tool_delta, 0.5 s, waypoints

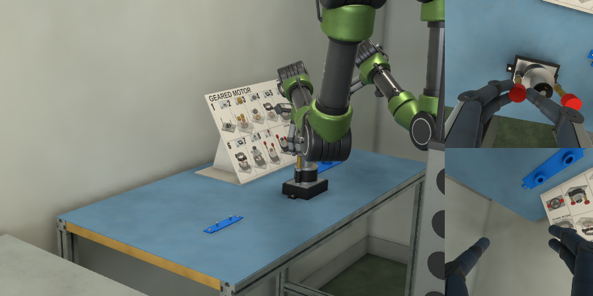R 460 384 2045, -13 68 72, -97 7 -24, 89, tips 0 -54 145, 12 53 147, -12 53 147. L 233 506 1792, -1 100 -1, 52 1 86, 15, tips 0 17 144, 12 -16 146, -12 -15 146. Base. Camera 646, 0 27 96, 100 -1 0

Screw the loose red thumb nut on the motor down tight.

R500500499500501500501t500500500i500500500m500500500 L499499499499500628486t500490496i500509497m500508497 B500500500
